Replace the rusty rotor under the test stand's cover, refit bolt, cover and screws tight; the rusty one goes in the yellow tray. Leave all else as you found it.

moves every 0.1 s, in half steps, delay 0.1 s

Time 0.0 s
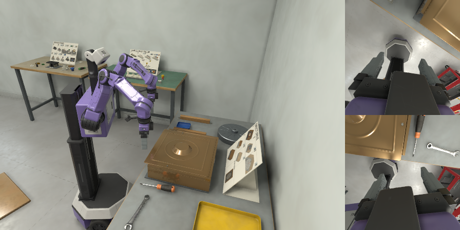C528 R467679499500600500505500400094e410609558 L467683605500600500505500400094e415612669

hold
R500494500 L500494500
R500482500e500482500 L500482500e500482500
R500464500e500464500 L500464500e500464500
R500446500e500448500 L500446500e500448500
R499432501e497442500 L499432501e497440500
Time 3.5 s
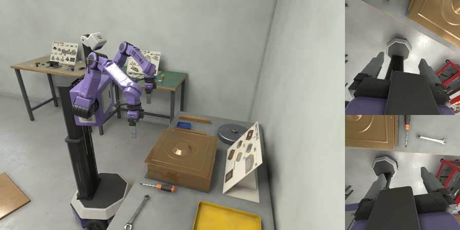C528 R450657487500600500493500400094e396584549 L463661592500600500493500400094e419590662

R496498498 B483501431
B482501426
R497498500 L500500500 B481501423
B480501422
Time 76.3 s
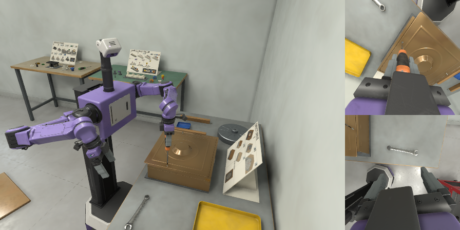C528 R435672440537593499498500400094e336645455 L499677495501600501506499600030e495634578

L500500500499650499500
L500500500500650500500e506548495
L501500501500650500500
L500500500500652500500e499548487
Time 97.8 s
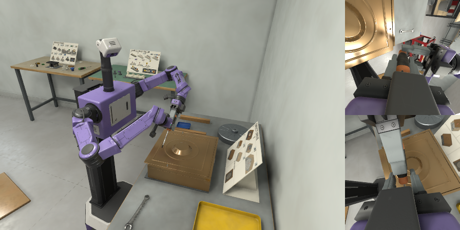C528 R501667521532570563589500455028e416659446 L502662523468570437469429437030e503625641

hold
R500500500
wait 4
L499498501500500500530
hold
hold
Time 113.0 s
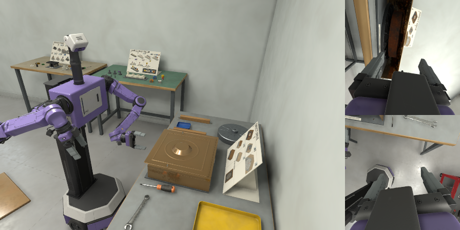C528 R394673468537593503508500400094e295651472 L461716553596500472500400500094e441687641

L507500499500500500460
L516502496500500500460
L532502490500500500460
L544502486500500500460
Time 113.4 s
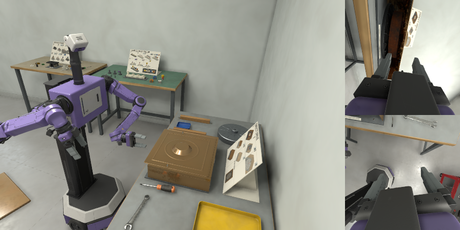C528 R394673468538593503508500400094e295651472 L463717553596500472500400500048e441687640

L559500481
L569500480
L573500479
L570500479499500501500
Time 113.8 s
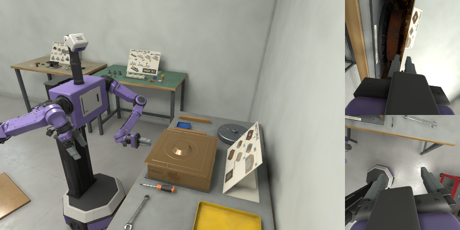C528 R394673468538593503508500400094e295651472 L471717550596500472500400500017e442685640

L566500480
L562500481
L557500483e500498494
L556500484e499500493
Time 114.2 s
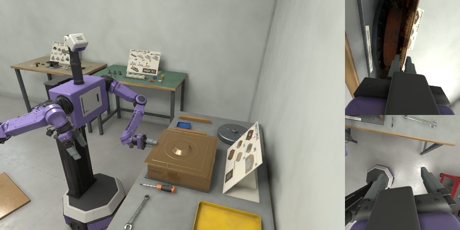C528 R394673468538593503508500400094e295651472 L482717547596500473500400500017e442683638

L550500487e499500493
L546500488e499498493
L534500490
L523500492
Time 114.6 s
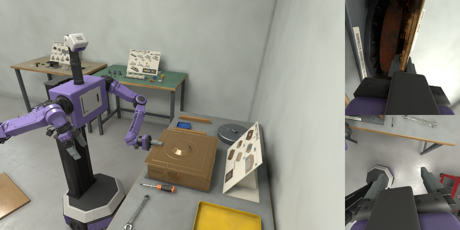C528 R394673468538593503508500400094e295651472 L490717545596500473500400500017e442683637

L517500495
L517500495500500500482
hold
hold
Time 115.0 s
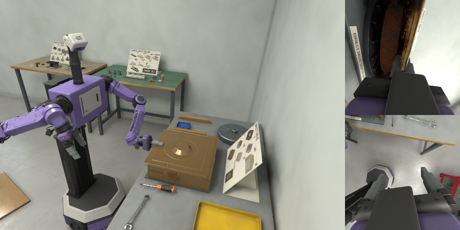C528 R393672469538593503508500400094e295651472 L490716544596501472501400500007e442683636

hold
hold
hold
hold
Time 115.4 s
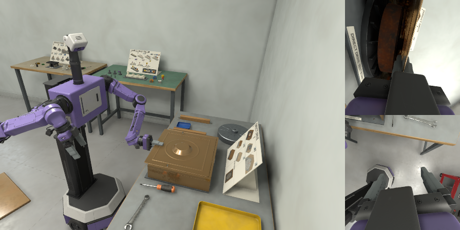C528 R393672469538593503508500400094e295651472 L491716544596500472500400500007e442683636

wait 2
L514502498499500499500
L514500498500500497500
L514492498499500496500
L514484498498500491500
L514474498496500490500
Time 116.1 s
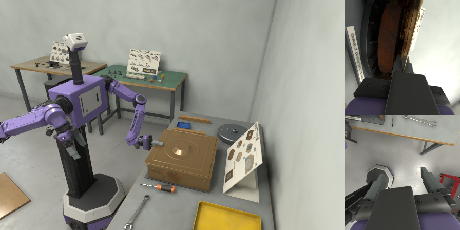C528 R393673469538593503508500400094e295651472 L491716544596500472500400500007e442683637

L513462499495500486500
L513450499
L513444502495500486500
L515442513495500486500
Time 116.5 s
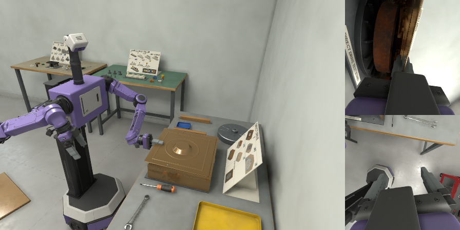C528 R394673468538593503508500400094e295651472 L491713544596498472498400501009e443681637

L517444530
L523448558e515482554
L529456585e512482576
L538468609e509482590
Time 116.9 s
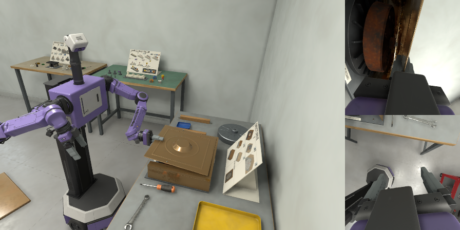C528 R394673468538593503508500400094e295651472 L491707547595499470499400502010e446678642

L548478627e502484593
R507500505 L558484637
L541486628
L522488624
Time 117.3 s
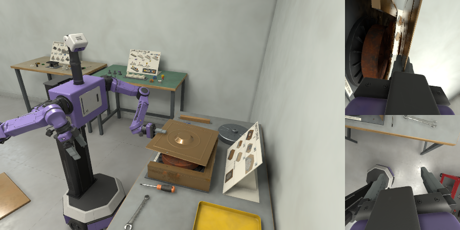C528 R394673468537593503508500400094e295651472 L496704564595497470497400501009e446674659

R490498498 L516478621
R490498498 L519480621
L524484624
L527486624e458480593
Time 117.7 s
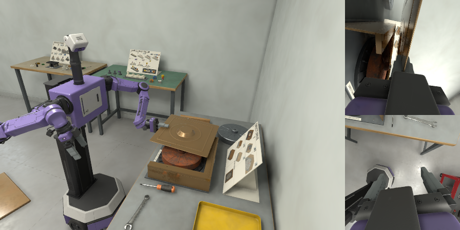C528 R394673468538593503508500400094e295651472 L499704583595496470496400501009e443669675

R499500501 L524486627
L521486627
L521488627
R499498501 L524490624
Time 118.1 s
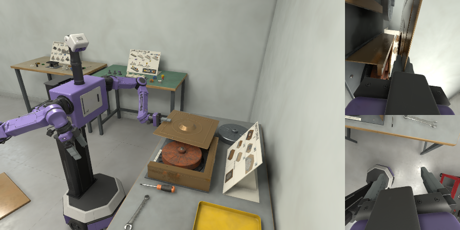C528 R394673468537593503508500400094e295651472 L503703605595496470496400502009e433663695

L524492621
L526496617
L525498616496492487500
L526498614496492484500
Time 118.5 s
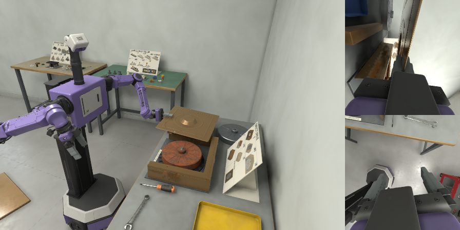C528 R394673469537593503508500400094e295651472 L507704622595496470496400502009e425660703

L526500612496492484500
L528502610
L527506606
L523512596
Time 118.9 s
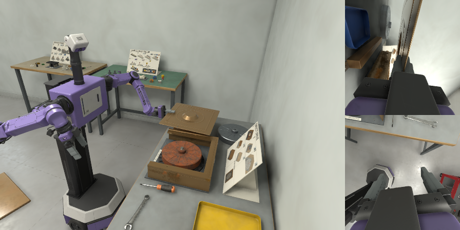C528 R394673469537593503508500400094e295651472 L511705639596493471493400502009e418658709

L519524580
L513542556
L508558536
L503568519
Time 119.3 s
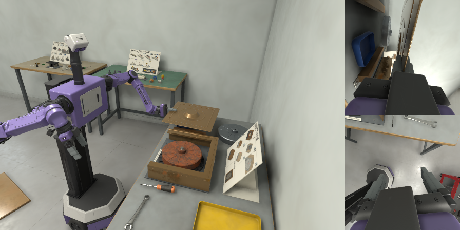C528 R394673469537593503508500400094e295651472 L514710653596492473492400502009e415658710

L500574508e537530469
L497572503
L497566500
L499554499
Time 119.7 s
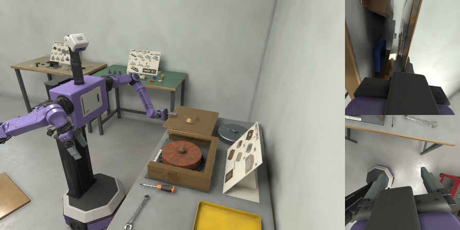C528 R394673469537593503508500400094e295651472 L515722655596492474492400502009e421662706

L499542499497500494500
L497530500499500496500
L497520500499500499500
L497514500501500501500
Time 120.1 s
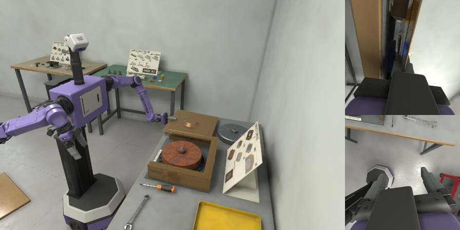C528 R394673469537593503508500400094e295651472 L515731655596493474494400502009e425666702

L497512500503500506500
L497512500501500504500
L497512500501500504500
L497508500500500500500
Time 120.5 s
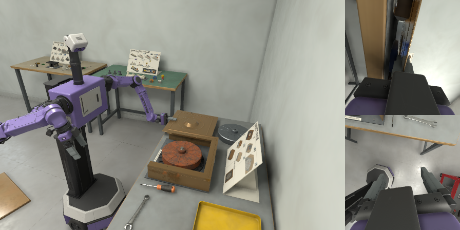C528 R394673468538593503508500400094e295651472 L515732655596497474497400501008e425666702

R500500500
hold
hold
L497510500501504504511
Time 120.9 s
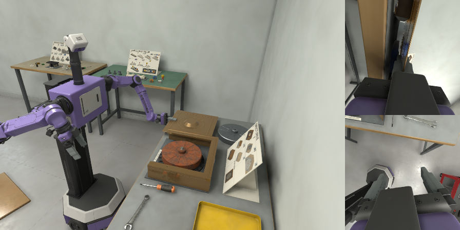C528 R394673468538593503508500400094e295651472 L515732655596498474498400501007e424666702

hold
hold
L491502502
L481500506
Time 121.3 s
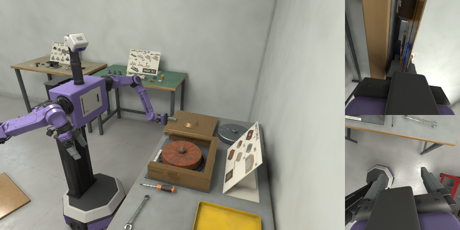C528 R394673469537593503508500400094e295652472 L515733655596500472500400500018e424665703

L464500511
L450500516
L433496521
L421490521
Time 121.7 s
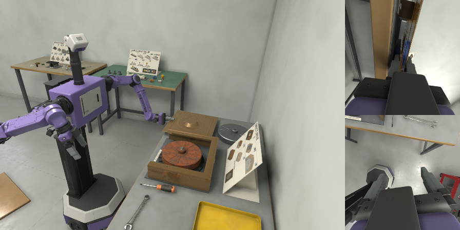C528 R394673468537593503508500400094e295652472 L509733657596500472500400500018e422664705

L417474516
L417454511
L421430502
L424410494
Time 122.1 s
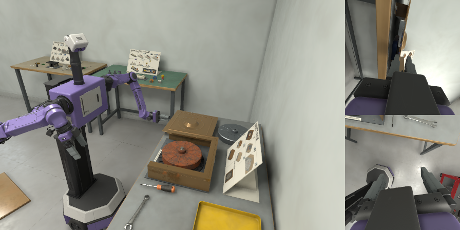C528 R394673468537593503508500400094e295651472 L496729659596501472501400500018e414661711

L433402489e405454544
L441404486e415456535
L455422487
L469442490
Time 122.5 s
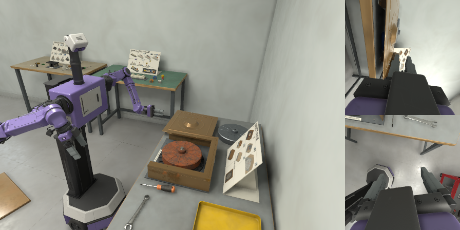C528 R394673468538593503508500400094e295651472 L486715658596501473501400500018e399654718

L483464494
hold
L496492498
hold
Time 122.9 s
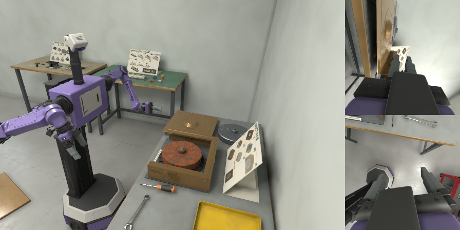C528 R394673468537593503508500400094e295651472 L483709657596500472500400500018e393650719

hold
L500500500
hold
L501500499
L505498493503502500500
L508496485506506500500
L511492476510512502500
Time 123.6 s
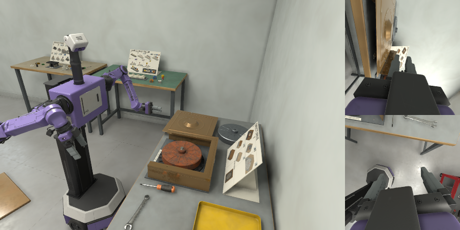C528 R394673468538593503508500400094e295651472 L483709656596500472500400500018e393650719

L514490468513516502500
L516488458517520504500
L519486450520524504500
L518484443522528504500e497504503
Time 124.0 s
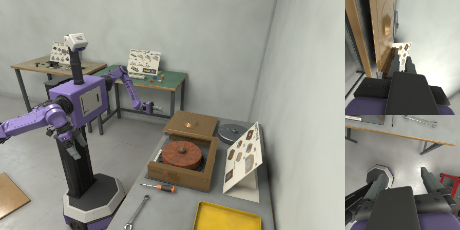C528 R394673468538593503508500400094e295651472 L485707651593504464501400493018e393650719

L518480440527532505500e494504503
L515478437531536504500e494506503
L510476437534540504500e494504503
L504474436537542504500e494504500
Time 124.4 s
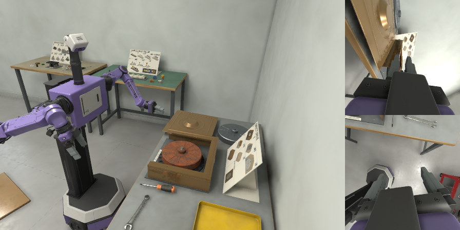C528 R394673468537593503508500400094e295651472 L488705643587511451501402480018e392651719

L500472441539544505500e496506501
L491470446542546505500e494506500
L484468453545548505500
L476466462548548502500
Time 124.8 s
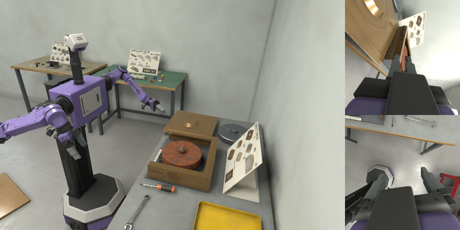C528 R394673468537593503508500400094e295651472 L488700632571527434496409458018e392652720

L470464473550548501500
L462464486551550499500
L458462498554550499500
L454462512554550499500e497510500
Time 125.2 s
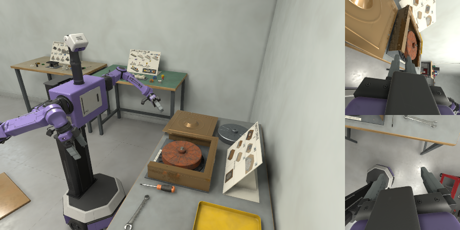C528 R394673468537593503508500400094e295651472 L484694628552546428483423438018e391653720

L454462526554548497500e501510499
L453462538555546495500e501510499
L454462548556544492500e501508499
L457460556554542491500e501508499
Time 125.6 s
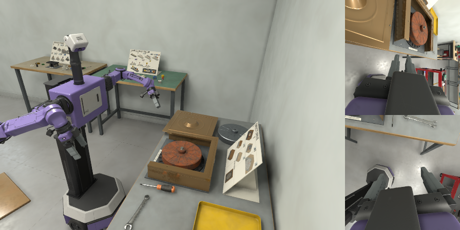C528 R394673468537593503508500400094e295651472 L477689631537563432466441427018e390654720

L460460563553538492500e499510501
L463460569551536491500e500508500
L469462572549532491500e500508500
L473464571546528491500e500504500
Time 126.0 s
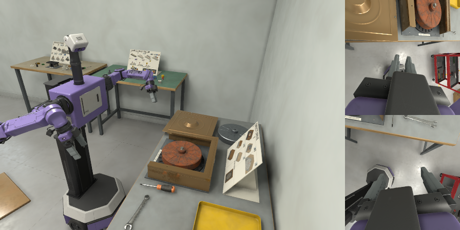C528 R394673468538593503508500400094e295651472 L470682640527579446448465422018e390655720

L479466568542524489500e503504497
L482468563537522490500e500506500
L485470555533518492500e506504497
L489474548529516493500e503504500
